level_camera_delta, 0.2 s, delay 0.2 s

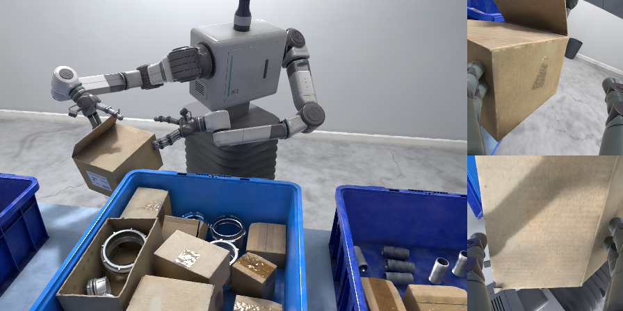R -427 564 1153, 70 65 -29, -54 75 37, 126, tips 0 -75 146, 12 76 146, -12 75 146. L -278 598 1195, -98 15 -9, -13 -24 96, 126, tips 0 75 146, 12 -75 146, -12 -75 146. Camera 855, 1 50 86, 100 -1 0

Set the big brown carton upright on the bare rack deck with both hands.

R516510494496501491493t500500500i500452507m500454507 L482504514501511502491t500500500i500537507m500534508
